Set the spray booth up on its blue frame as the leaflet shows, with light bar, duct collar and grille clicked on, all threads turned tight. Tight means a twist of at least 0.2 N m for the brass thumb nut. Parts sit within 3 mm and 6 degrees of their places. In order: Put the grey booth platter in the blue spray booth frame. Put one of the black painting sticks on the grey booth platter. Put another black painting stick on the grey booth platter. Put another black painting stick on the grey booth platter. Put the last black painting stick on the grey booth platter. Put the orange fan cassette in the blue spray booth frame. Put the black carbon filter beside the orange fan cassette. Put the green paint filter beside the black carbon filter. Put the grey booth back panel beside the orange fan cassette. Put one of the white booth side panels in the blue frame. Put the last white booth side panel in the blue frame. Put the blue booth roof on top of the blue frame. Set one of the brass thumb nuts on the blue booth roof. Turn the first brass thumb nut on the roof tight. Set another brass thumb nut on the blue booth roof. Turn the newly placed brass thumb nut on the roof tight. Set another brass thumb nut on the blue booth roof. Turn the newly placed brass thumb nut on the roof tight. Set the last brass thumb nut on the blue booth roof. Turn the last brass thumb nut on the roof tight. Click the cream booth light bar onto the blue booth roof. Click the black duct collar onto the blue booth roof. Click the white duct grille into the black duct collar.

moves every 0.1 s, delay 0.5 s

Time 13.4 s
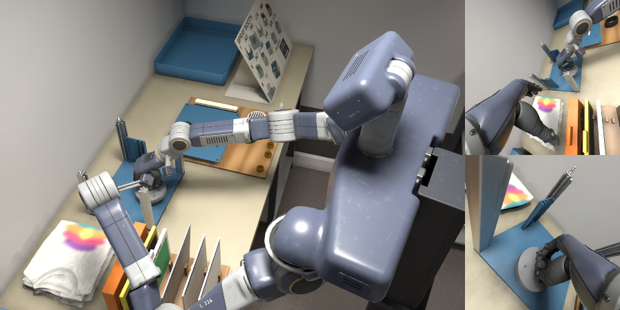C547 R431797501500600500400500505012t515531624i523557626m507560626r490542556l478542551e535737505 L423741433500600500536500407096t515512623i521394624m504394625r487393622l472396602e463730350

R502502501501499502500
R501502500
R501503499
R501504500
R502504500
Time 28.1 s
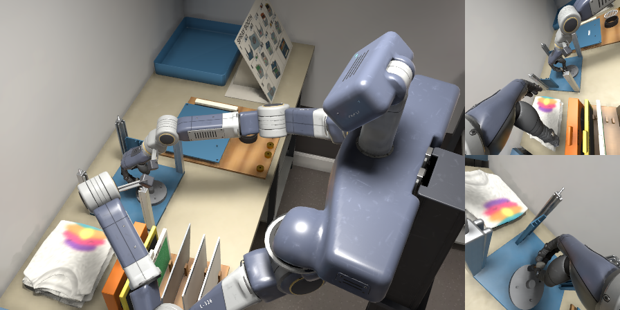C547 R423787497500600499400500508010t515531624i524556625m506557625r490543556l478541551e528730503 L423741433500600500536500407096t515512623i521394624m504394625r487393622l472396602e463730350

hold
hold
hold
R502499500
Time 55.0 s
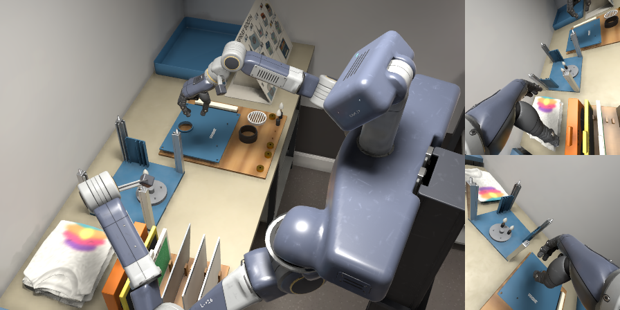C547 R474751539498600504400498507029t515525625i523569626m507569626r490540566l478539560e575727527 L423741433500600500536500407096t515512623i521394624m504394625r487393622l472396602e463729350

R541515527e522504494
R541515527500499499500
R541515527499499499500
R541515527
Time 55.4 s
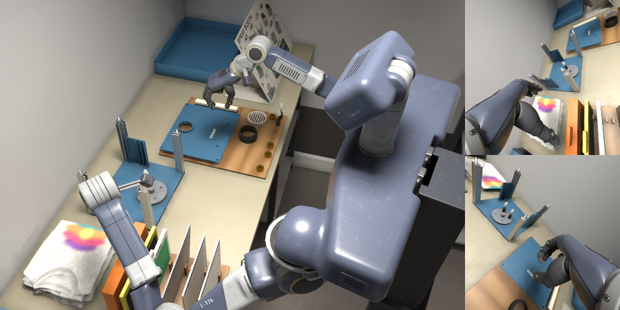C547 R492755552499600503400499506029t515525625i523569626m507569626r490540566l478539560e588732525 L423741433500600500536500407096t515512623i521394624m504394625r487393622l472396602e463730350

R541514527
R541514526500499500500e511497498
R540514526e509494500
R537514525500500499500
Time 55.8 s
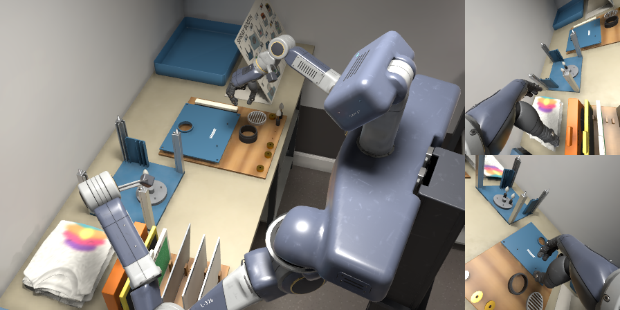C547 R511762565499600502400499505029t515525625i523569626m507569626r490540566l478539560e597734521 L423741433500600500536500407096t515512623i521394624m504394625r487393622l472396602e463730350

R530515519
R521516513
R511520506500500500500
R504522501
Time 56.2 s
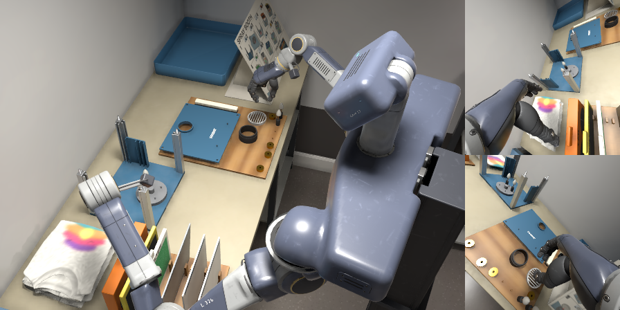C547 R529769577499600501400499504029t515525625i523569626m507569626r490540566l478539560e602734520 L423741433500600500536500407096t515512623i521394624m504394625r487393622l472396602e463729350

R501518499
R500512499
R500507499
R500504499
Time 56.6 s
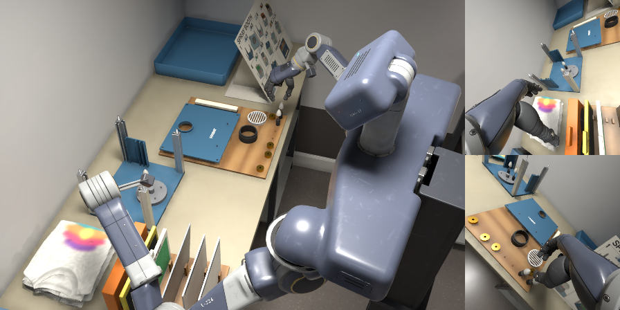C547 R540777585500600500400500504029t515525625i523569626m507569626r490540566l478539560e602734519 L423741433500600500536500407096t515512623i521394624m504394625r487393622l472396602e463729350

hold
hold
hold
hold
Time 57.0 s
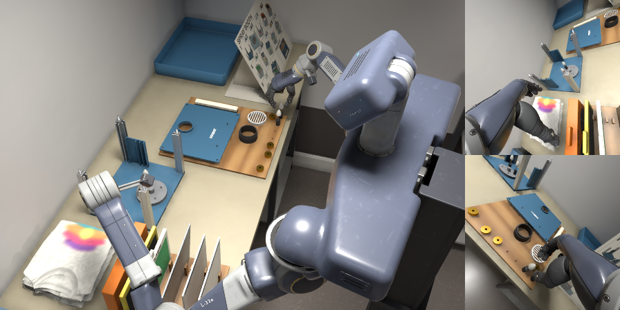C547 R541785585500600500400500504029t515525625i523569626m507569626r490540566l478539560e601736519 L423741433500600500536500407096t515512623i521394624m504394625r487393622l472396602e463729350

hold
R501499499
hold
R500499498
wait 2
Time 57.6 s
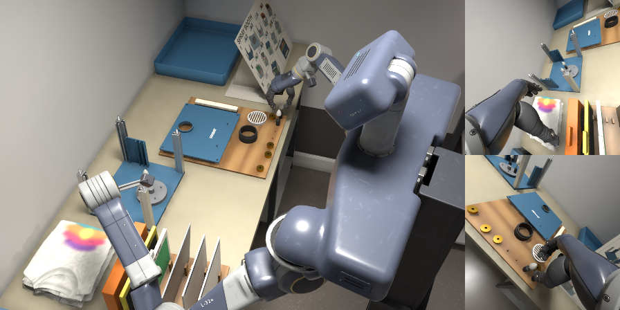C547 R541785585500600500400500504029t515525625i523569626m507569626r490540566l478539560e601737518 L423741433500600500536500407096t515512623i521394624m504394625r487393622l472396602e463729350

hold
R500504498
R499510497
R499513497
R500513498
R501511499
R501508499
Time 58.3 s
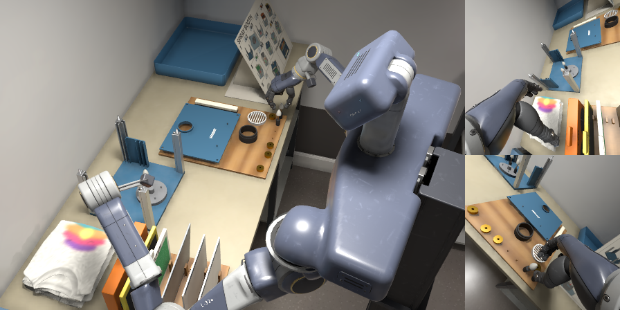C547 R541786585500600500400500504029t515525625i523569626m507569626r490540566l478539560e601737518 L423741433500600500536500407096t515512623i521394624m504394625r487393622l472396602e463729350

R500504499500499500500
R500502499
hold
hold
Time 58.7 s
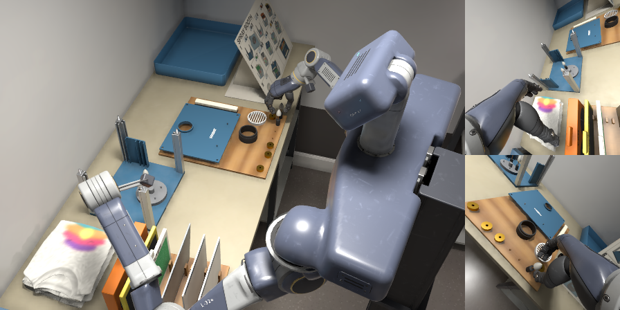C547 R540792584500600500400500504029t515525625i523569626m507569626r490540566l478539560e599739517 L423741433500600500536500407096t515512623i521394624m504394625r487393622l472396602e463729350

hold
Rt500507500i500494500m499494500
hold
Rt500506500i500494500m500493500
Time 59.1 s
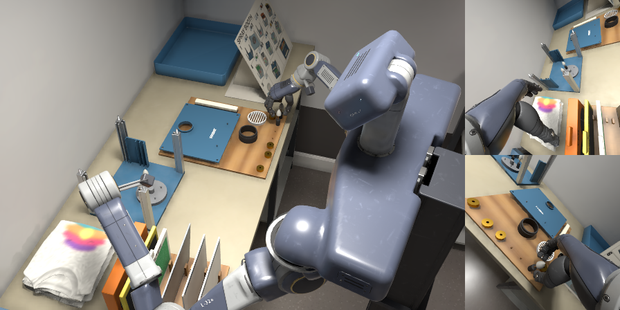C547 R540794584500600500400500504029t515525625i523569626m507569626r490540566l478539560e598739517 L423741433500600500536500407096t515512623i521394624m504394625r487393622l472396602e463729350

Rt500506499i500494499m500494499
Rt500505500i500494500m500494500
Rt500501500i500494500m500499500
Ri500495500m500499499
Rt500504499i500498500m500497499
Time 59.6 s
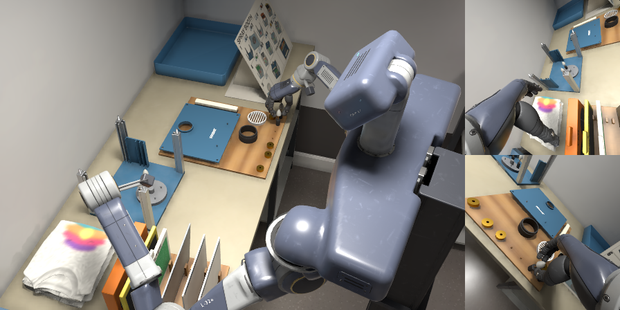C547 R540794584500600500400500504016t515531625i523563626m506563626r490540566l478539560e599739517 L423741433500600500536500407096t515512623i521394624m504394625r487393622l472396602e463729350

Rt501510497i500498499m500494498r500500499l501500499
Rt501514496i499497498m500493497r500500497l501500497
Rt501512496i499496498
Rr500500497l501500497
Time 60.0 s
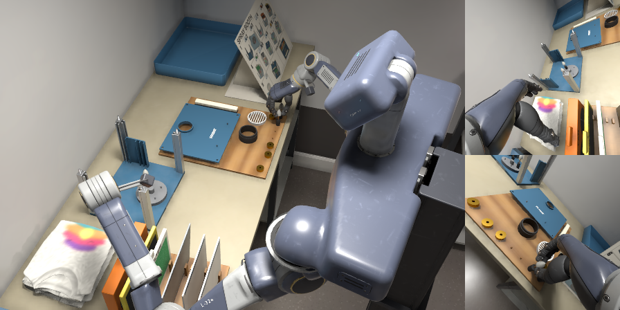C547 R540794584500600500400500504012t515532625i524557626m506561626r490540566l478539560e599739517 L423741433500600500536500407096t515512623i521394624m504394625r487393622l472396602e463729350

Rr500500497l501501497
Ri499495498
Rt501512497m499493497r500500497l500500498
R501495499l500500498e503497502
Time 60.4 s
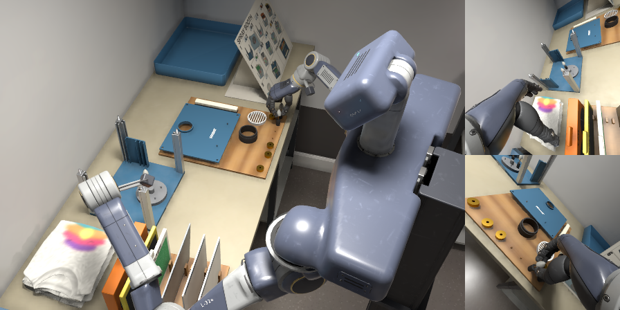C547 R540794584500600500400500504009t515534625i524557625m507560626r490540563l479539557e599739517 L423741433500600500536500407096t515512623i521394624m504394625r487393622l472396602e463729350

R501487498r500501497l500500498e505495503
R499479498l500501498e505494502
R497473496
R492474491
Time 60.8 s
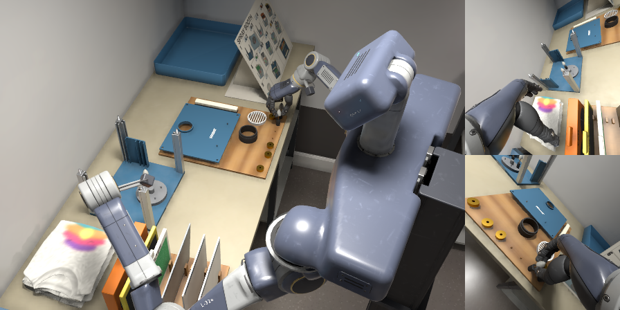C547 R540794584500600500400500504009t515534624i524556625m506560626r490540560l479540554e599739517 L423741433500600500536500407096t515512623i521394624m504394625r487393622l472396602e463729350

R483480483r500501499l500501499
R474484475500499500500
R467484469500498500500
R463483466500498500500r499501499l500501500e495502500
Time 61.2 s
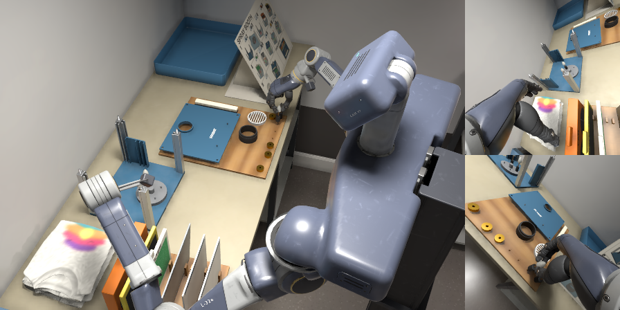C547 R540786584500600500400500504009t515534625i524556625m506560626r490541557l479540552e601737518 L423741433500600500536500407096t515512623i521394624m504394625r487393622l472396602e463729350

R462483466500498500500e493500503
R463483466500498500500e490500504
R463483465499498501500e487499505
R463482466500498501500
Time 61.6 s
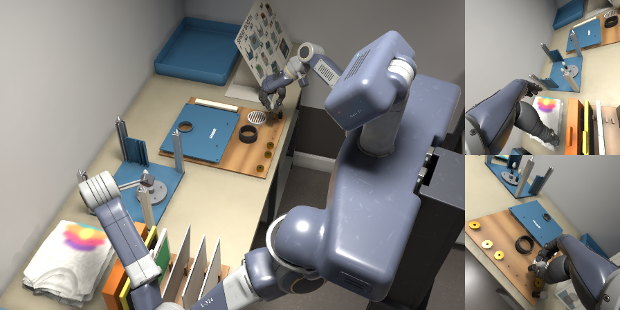C547 R529778574500600500400500502009t515534625i524556625m506560626r490542557l478541551e601739517 L423741433500600500536500407096t515512623i521394624m504394625r487393622l472396602e463729350

R463482466500498500500
R463483466
R463484465500498500500
R463486465500498501500e475492509
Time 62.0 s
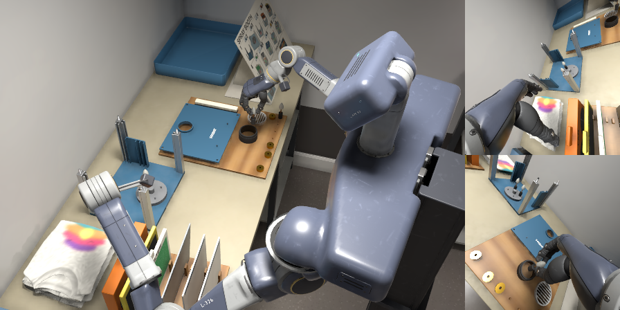C547 R512771559500600500400500499009t515534625i524556625m506560626r490542556l478542551e598739518 L423741433500600500536500407096t515512623i521394624m504394625r487393622l472396602e463729350

R462488465500498501500e473490509
R462489465
R462492465500498500500
R462494465t500512496r500501500
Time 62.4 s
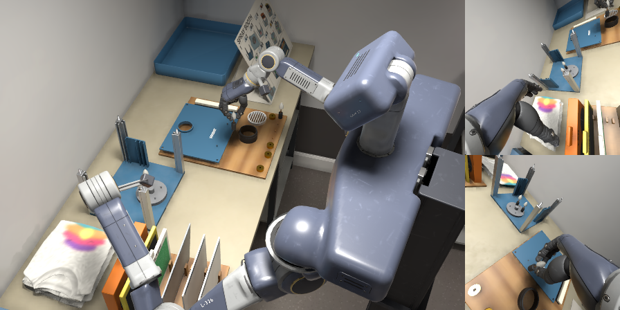C547 R495763545500600500400500496009t515534625i524556625m506560626r490542556l478542551e588737521 L423741433500600500536500407096t515512623i521394624m504394625r487393622l472396602e463729350

R461496465500498501500
R461497464500498501500e463490498
R462498464e462489496
R462501465500498501500t500513496m500492497e461492492
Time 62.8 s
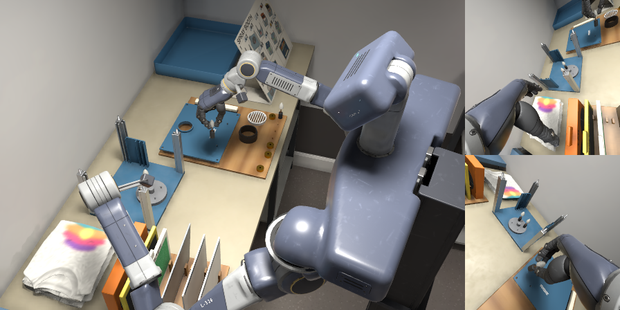C547 R477759529500600500400500494009t515534625i524556625m506560626r490542556l478542551e575733524 L423741433500600500536500407096t515512623i521394624m504394625r487393622l472396602e463730350

R462505465i499495498e462494488
R465513467500498501500t500514496i499494498e465497485
R469524471
R474533475500498500500m500491497
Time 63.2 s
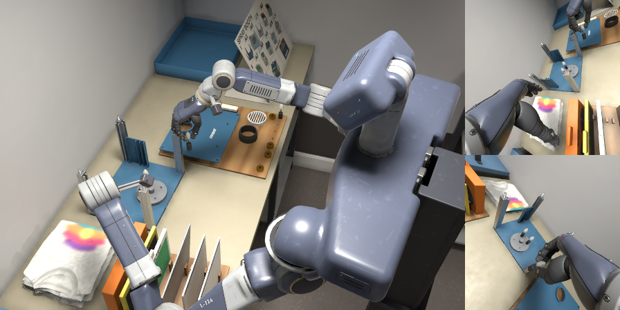C547 R459758514500600500400500491009t515534624i524556625m506560626r490543556l478542551e559730524 L423741433500600500536500407096t515512623i521394624m504394625r487393622l472396602e463729350

R479537479
R486537487
R494534494
R500527499
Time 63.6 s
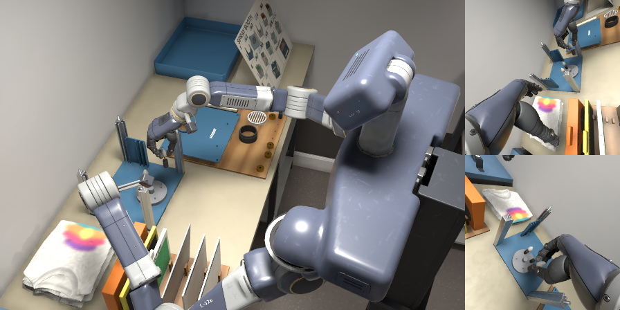C547 R443764500500600500401500488008t515534625i524556625m506560626r490543556l478542551e544728517 L423741433500600500536500407096t515512623i521394624m504394625r487393622l472396602e463729350

R502518500
R502510501e500501499
R502506500
R501503500
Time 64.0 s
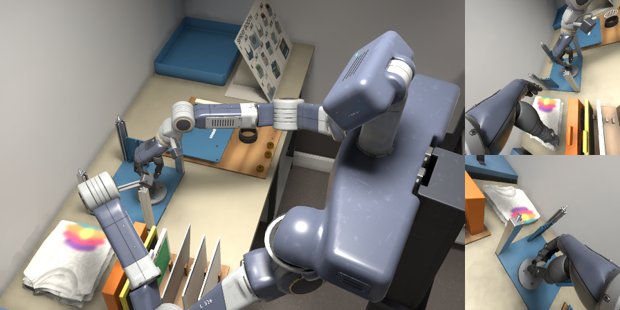C547 R435780493501600500401501487008t515534625i524556625m506560627r490543556l478542551e538733510 L423741433500600500536500407096t515512623i521394624m504394625r487393622l472396602e463729350

hold
hold
hold
hold
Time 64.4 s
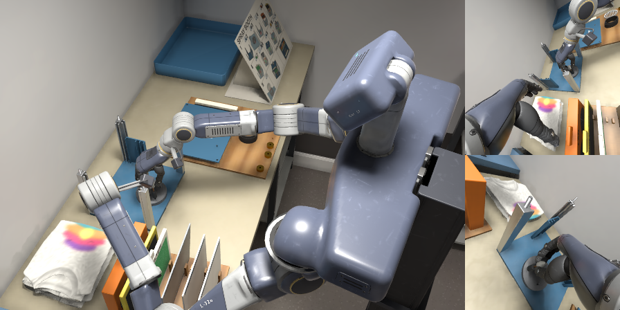C547 R436786493500600500401500487008t515534625i524556625m506560627r490543556l478542551e539735509 L423741433500600500536500407096t515512623i521394624m504394625r487393622l472396602e463729350

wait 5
R502499501
hold
hold
hold
R501499500501499501500t501514495i498495498m500490495
R501499500502499501500
R502499500503500501500
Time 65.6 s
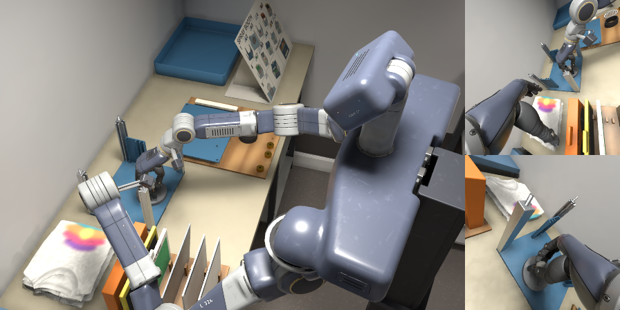C547 R436787494500600500401500487008t515534625i524556625m506560627r490543556l478542551e539735509 L423741433500600500536500407096t515512623i521394624m504394625r487393622l472396602e463729350

R502499499504500502500
R502499500503500502500m499491496
R501499500502500501500
hold
hold
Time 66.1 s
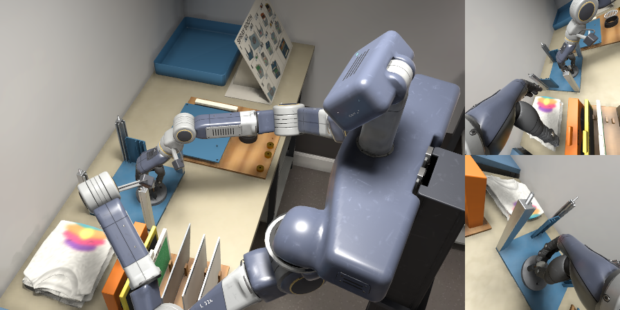C547 R436787494499600502401500486008t515534624i524556625m507560626r490543556l478542551e539735509 L423741433500600500536500407096t515512623i521394624m504394625r487393622l472396602e463729350

hold
hold
hold
hold
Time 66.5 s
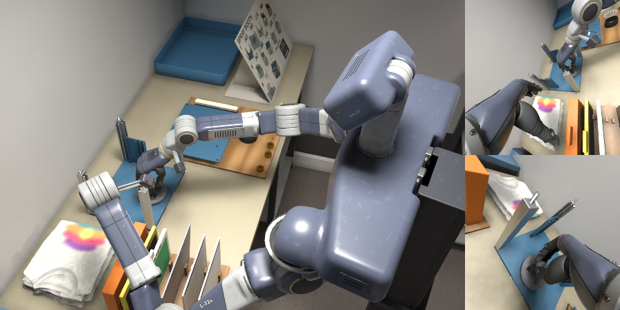C547 R436787494497600506401498486008t515534624i524556625m506560626r490543556l478542551e540736510 L423741433500600500536500407096t515512623i521394624m504394625r487393622l472396602e463729350

R502500500498500500500
R502501499
R502502499
R501503499
R501503500
R501503500
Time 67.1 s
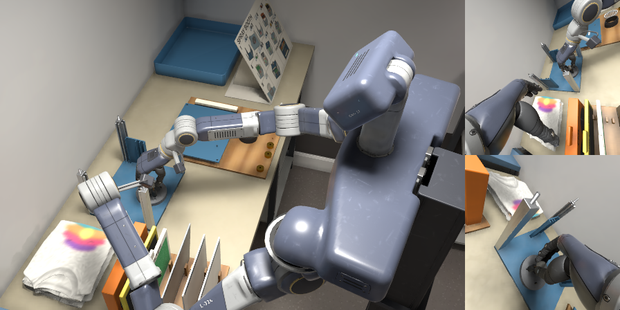C547 R436787494498600505401498486008t515534624i524556625m506560626r490543556l478542551e540736509 L423741433500600500536500407096t515512623i521394624m504394625r487393622l472396602e463729350

R502503500
R502503500t501512496i499496499
R501503500t500510497i499497499m500492497
R501503500
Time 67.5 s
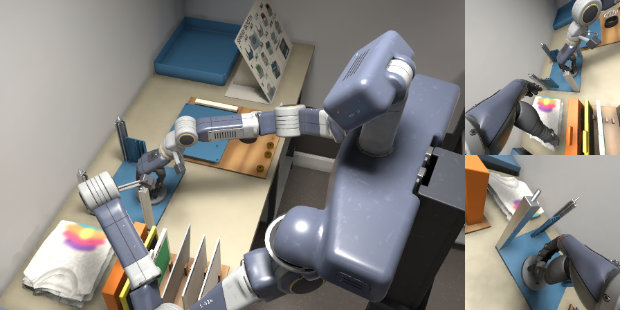C547 R436788494498600504401498486008t515534624i524556625m506560626r490543556l478542551e540736509 L423741433500600500536500407096t515512623i521394624m504394625r487393622l472396602e463729350

hold
hold
hold
hold
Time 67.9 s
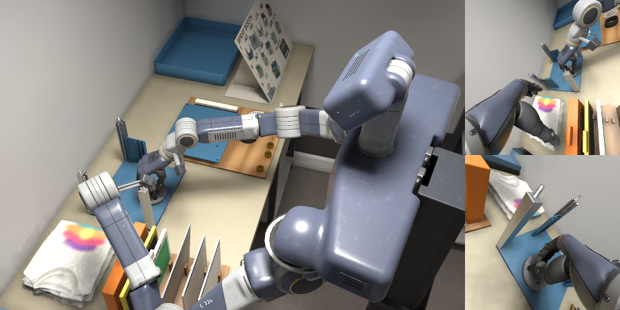C547 R436790494498600504401498486009t515534624i524556625m506560626r490543556l478542551e540737509 L423741433500600500536500407096t515512623i521394624m504394625r487393622l472396602e463729350

hold
Rt500505499i500498500m500496499
Rt501500500i500500501m500499500
Rt500499500i500502500m500501500
Rt500498500i500503500m500503500
Rt500497499i500504499m500504499
Rt500492499i500509499m500508499r500499502l500499501
Rt500494500i500508500m500506499r500500504l501498505
Rm500503500r500499504l500499503
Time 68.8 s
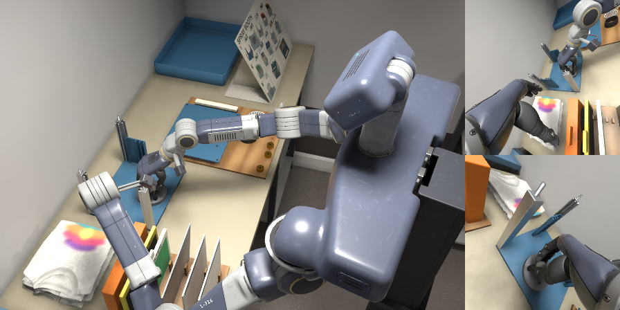C547 R436790494497600504401498486011t515532625i524557626m506561627r490543556l478542551e540737509 L423741433500600500536500407096t515512623i521394624m504394625r487393622l472396602e463729350

Rl501499505
Ri500501500r500497504l501499504
Rt500501500r500498504
Rl500500502
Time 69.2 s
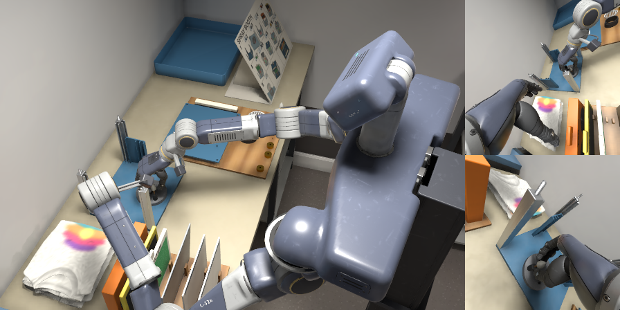C547 R436790494498600504401498486025t515526624i524565625m506568625r490542558l478541553e540737509 L423741433500600500536500407096t515512623i521394624m504394625r487393622l472396602e463729350

Rr500500502l500500501
Rr500500502
hold
R501495499
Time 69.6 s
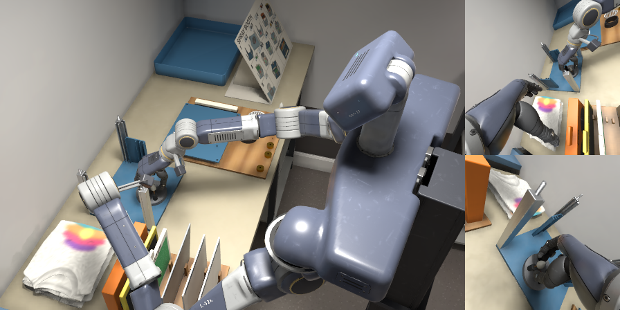C547 R436790494498600504401498486027t515525624i524567625m506568626r490540563l479539558e540737509 L423741433500600500536500407096t515512623i521394624m504394625r487393622l472396602e463729350

R501487499
R502476500t500499500i500501500
R503466501e498487509
R506460505500501501500e501485513
R513457511499503500500
R519456517499504500500
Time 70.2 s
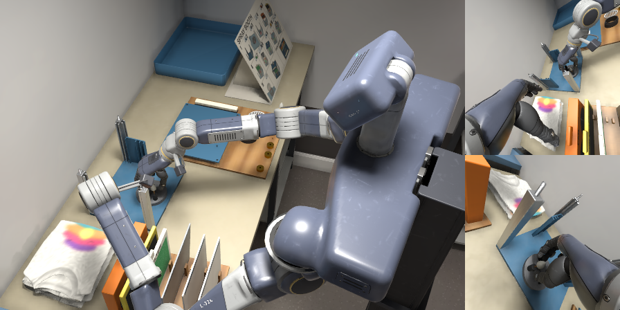C547 R436789493498600504401498486027t515526624i524568625m506568626r490540566l479539559e540736509 L423741433500600500536500407096t515512623i521394624m504394625r487393622l472396602e463729350

R523457521499504500500
R528463525499504499500m501501500
R533472530500504499500e525491517
R537482534500504499500e531496516
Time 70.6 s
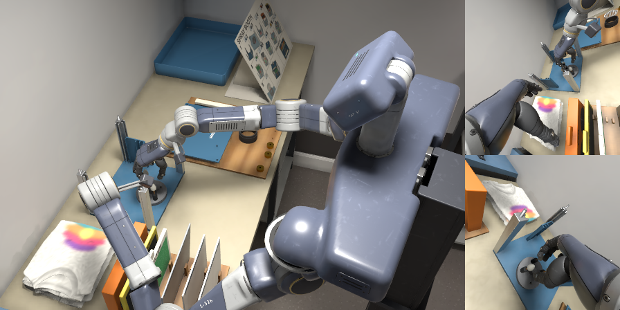C547 R438774495497600504401497487028t515525624i524569625m506568626r490540566l479539559e542731514 L423741433500600500536500407096t515512623i521394624m504394625r487393622l472396602e463730350

R539492536499504499500e534503511
R540498537499504500500e535507507
R540500537499504500500e535507505
R540501537499504499500e533506503
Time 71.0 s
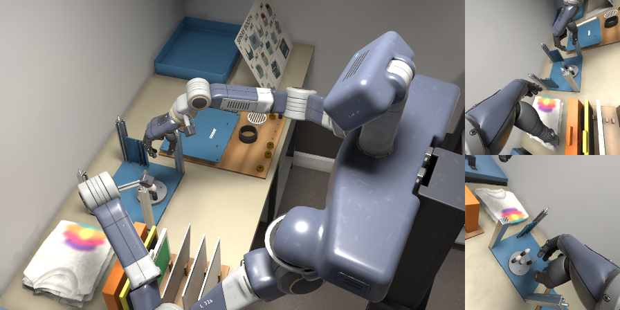C547 R448756505497600503400497494028t515525624i524569625m506569626r490540566l479539559e551727522 L423741433500600500536500407096t515512623i521394624m504394625r487393622l472396602e463729350

R539502537500504499500e532506500
R539503536500504499500e531506498
R539505536500504499500e529506497
R539507536500504500500e528505496
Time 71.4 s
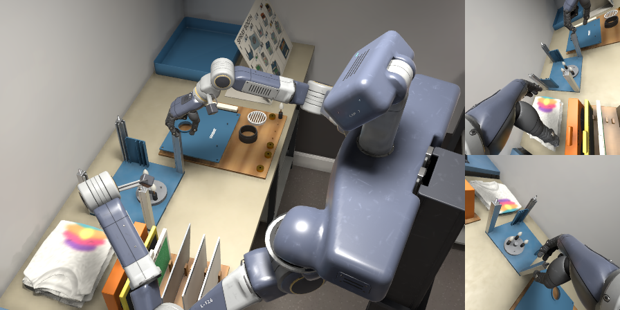C547 R466753521497600503400497500028t515525624i524569625m507569626r490540566l479539559e568730526 L423741433500600500536500407096t515512623i521394624m504394625r487393622l472396602e463730350

R539508536499505500500
R539510535499505499500
R538511535500504499500
R538512535500504500500
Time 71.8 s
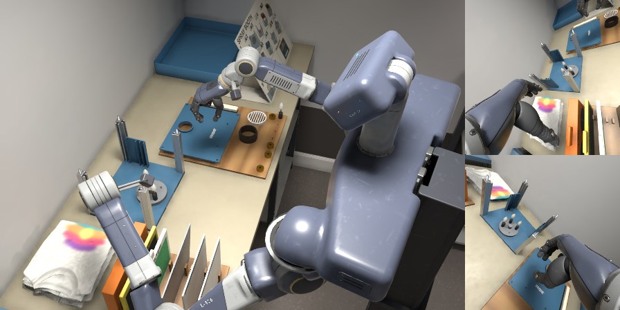C547 R483755538498600502400498507028t515525624i524569625m507569626r490540566l479539559e583733525 L423741433500600500536500407096t515512623i521394624m504394625r487393622l472396602e463730350

R538512535500504500500e517500495
R538512535500504499500e515497497
R538512535500504499500e511498498
R538513535500504500500e508498499
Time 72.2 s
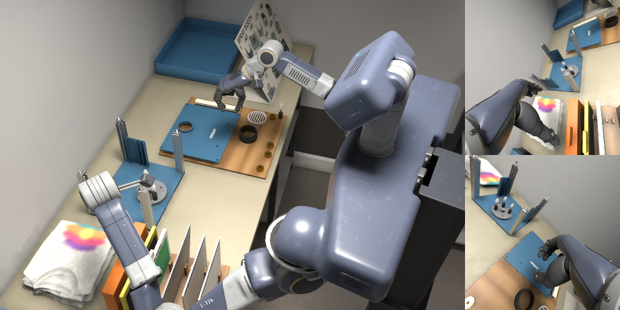C547 R500759554499600501401499514028t515525624i524569625m507569626r490540566l479539559e594736521 L423741433500600500536500407096t515512623i521394624m504394625r487393622l472396602e463730350

R538513535500504500500e506496500
R537512534500504500500e504494502
R537512534500505500500e502493504
R533512530500504499500
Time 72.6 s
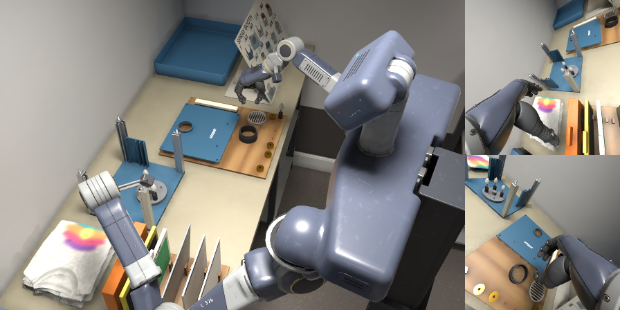C547 R517765570499600501402499520028t515525624i524569625m507569626r490540566l479539559e600736519 L423741433500600500536500407096t515512623i521394624m504394625r487393622l472396602e463730350

R526512523500503499500
R517516515
R508521507
R502522500
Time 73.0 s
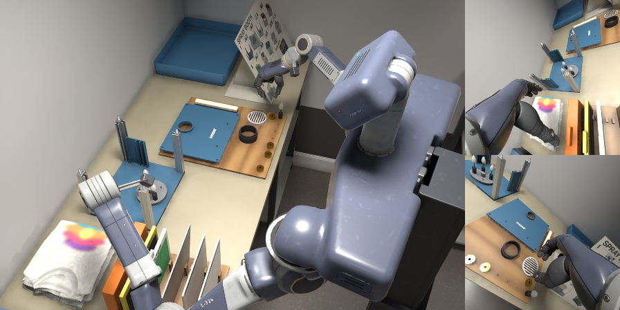C547 R534771586499600500403499526028t515525624i524569625m507569626r490540566l479539559e603734519 L423741433500600500536500407096t515512623i521394624m504394625r487393622l472396602e463729350

R500517498
R500510498
R501505499
R501503499
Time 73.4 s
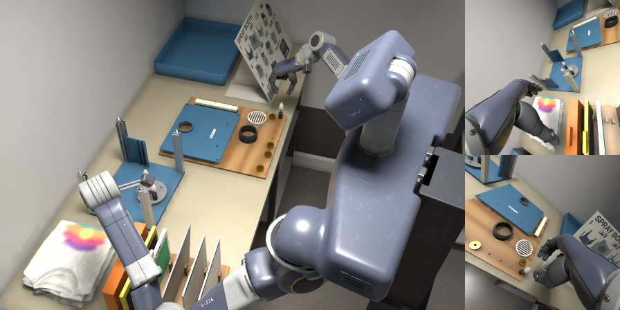C547 R544778595500600500404500529028t515525624i524569625m507569626r490540566l479539559e601733521 L423741433500600500536500407096t515512623i521394624m504394625r487393622l472396602e463729350

hold
hold
hold
hold
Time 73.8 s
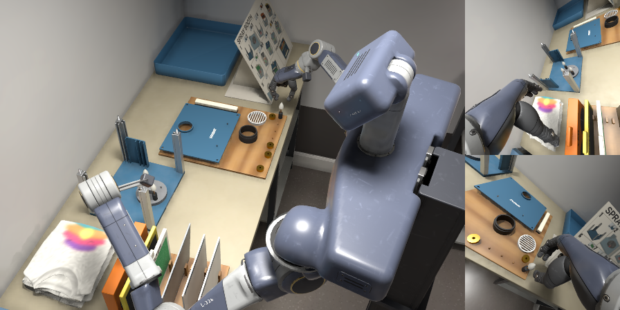C547 R544785595500600500404500529028t515525624i524569625m507569626r490540566l479539559e600735520 L423741433500600500536500407096t515512623i521394624m504394625r487393622l472396602e463729350

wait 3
R499498498
hold
R500499498
hold
hold
R500504497
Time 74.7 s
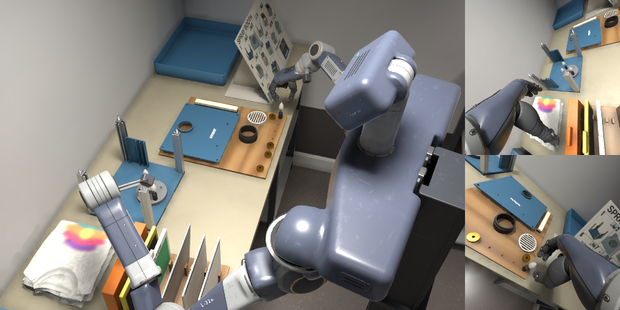C547 R544786595500600500404500529028t515525624i524569625m507569626r490540566l479539559e600735520 L423741433500600500536500407096t515512623i521394624m504394625r487393622l472396602e463729350

R500509496
R500513496
R500514498
R501511499
R501508499
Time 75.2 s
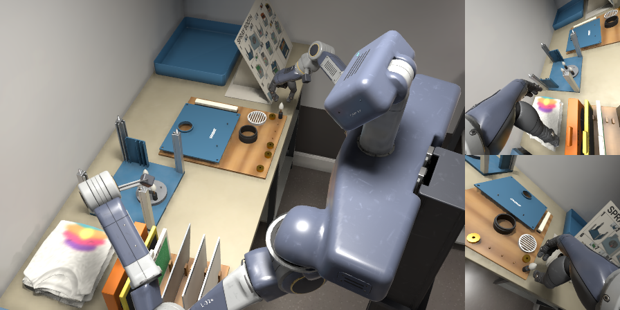C547 R544786595500600500404500529028t515525624i524569625m507569626r490540566l479539559e600736519 L423741433500600500536500407096t515512623i521394624m504394625r487393622l472396602e463729350

R500505498
R500502498
R501500499
hold
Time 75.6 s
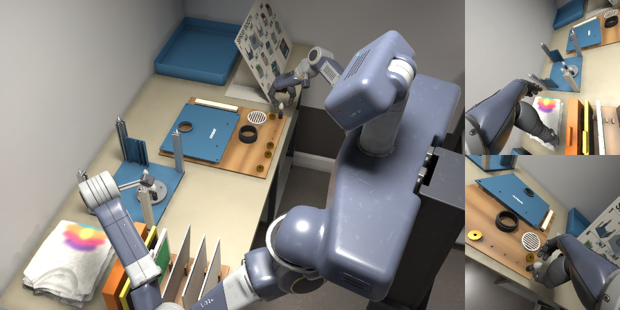C547 R543792594500600500404500529028t515525624i524569625m507569626r490540566l479539559e598738518 L423741433500600500536500407096t515512623i521394624m504394625r487393622l472396602e463729350

hold
Rt500505500i500496500m500495500
Rm500494500
Rt500505500i500495500m500494500
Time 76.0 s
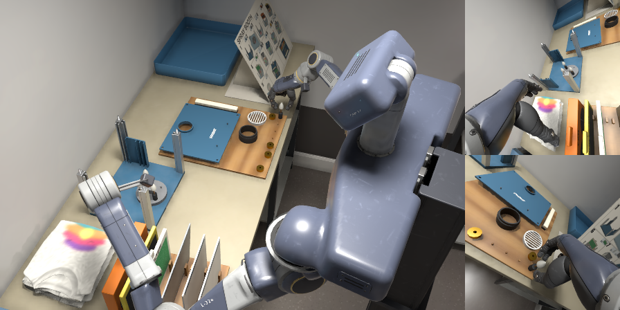C547 R544794594500600500404500529028t515525624i524569625m507569626r490540566l479539559e598738518 L423741433500600500536500407096t515512623i521394624m504394625r487393622l472396602e463729350

Rt500504500i500495500m500494499
Rt500504500i500495500m500494500
Rt500504500i500495500m500494500
Rt499500500i500495500m499500500
Ri500495500
